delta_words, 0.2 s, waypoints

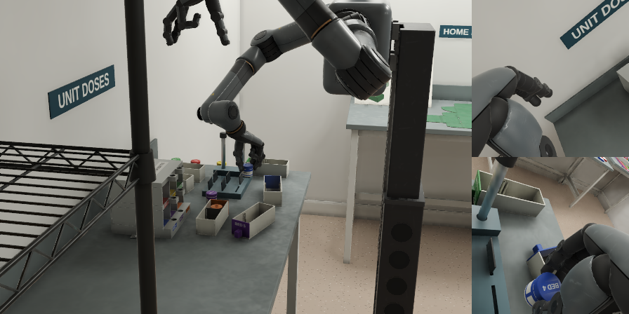R 40 664 1920, -1 100 -1, 82 2 58, 29, tips 16 22 123, 25 68 125, 6 67 124, -14 43 56. L -82 183 1368, 0 100 0, 98 0 -21, 96, tips 17 13 122, 29 -106 123, 6 -107 125, -13 -40 67. Base. Camera 771, 0 31 95, 100 0 0

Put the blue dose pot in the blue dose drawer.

R right 42 away 5 ccw 26 close 15t503511498i499493499m500496499r500500500 L right 0t500500500r500500500 B500500500
